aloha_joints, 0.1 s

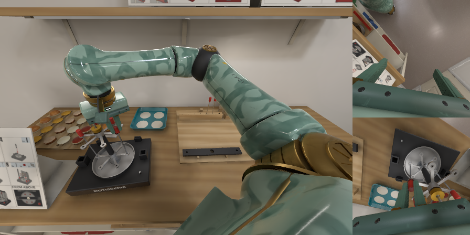R joints 109 26 -92 100 131 -110 112, 473 -82 1140, 14 0 -99, 5 100 0, 13. L joints 124 63 -97 50 149 -150 48, 450 601 1245, 0 0 -100, -1 100 0, 110. Torso joints 381. Base. Head -40 40. Camera 117 -55 1428, 59 -50 -64, -65 -76 0
[2.170, 1.097, -1.685, 0.872, 2.596, -2.616, 0.835, 1.00, 1.894, 0.446, -1.598, 1.738, 2.279, -1.915, 1.957, 0.11, 0.381, 0.000, 0.000, 0.000, -0.701, 0.693]

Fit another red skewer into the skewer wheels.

[2.170, 1.097, -1.685, 0.872, 2.596, -2.616, 0.835, 1.00, 1.896, 0.447, -1.598, 1.740, 2.281, -1.915, 1.959, 0.26, 0.381, 0.000, 0.000, 0.000, -0.702, 0.693]
